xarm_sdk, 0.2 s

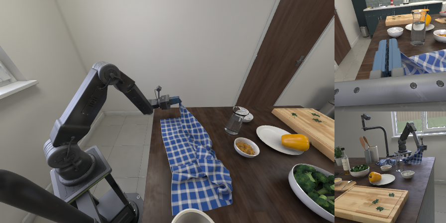R 558 -80 146, 67 -71 21, -74 -67 9, 2. Camera 83 -440 492, 59 55 -59, 69 -73 0
arm.set_servo_cartesian([557.7, -80.3, 146.2, 22.2, -76.9, 110.3])
arm.set_gripper_position(21)

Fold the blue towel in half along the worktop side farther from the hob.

arm.set_servo_cartesian([535.2, -61.8, 123.2, 33.0, -80.8, 99.5])
arm.set_gripper_position(40)
